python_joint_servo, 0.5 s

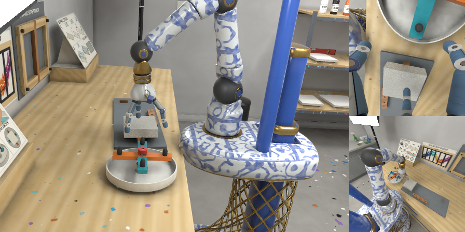R joints -42 8 -25 124 7 53 25, 371 113 987, -7 2 -100, 97 -22 -7, 140, tips 0 -78 147, 68 39 146, -68 39 146. Torso joints 531. Base. Camera 357 1231 1475, -8 -92 -38, -100 5 8
arm.servo_j([-0.729, 0.136, -0.439, 2.156, 0.120, 0.930, 0.442])
arm.gripper.move(0.140)
arm.move_thumb(0.000, -0.078, 0.147)
arm.move_index(0.068, 0.039, 0.146)
arm.move_middle(-0.068, 0.039, 0.146)
torso.move(0.531)
base.move(0.000, 0.000, 0.000)

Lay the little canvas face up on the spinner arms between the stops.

arm.servo_j([-0.619, 0.173, -0.463, 2.162, 0.133, 0.952, 0.149])
arm.gripper.move(0.142)
arm.move_thumb(0.000, -0.093, 0.140)
arm.move_index(0.081, 0.047, 0.140)
arm.move_middle(-0.080, 0.046, 0.140)
